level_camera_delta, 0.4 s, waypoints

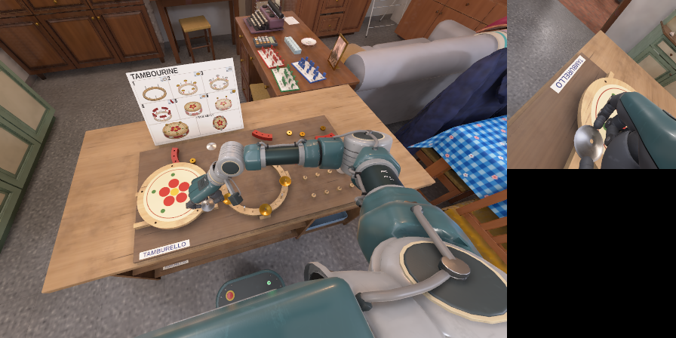R -152 593 236, -1 100 -1, -95 -1 -31, 24, tips 16 19 107, 17 73 108, 6 45 63, -10 42 56, -22 41 51. Base. Camera 680, 0 84 54, 100 0 0

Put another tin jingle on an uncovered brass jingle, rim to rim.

R559531545500514499485t500506498i501493498m500500500r500500500l500500500 B500500500
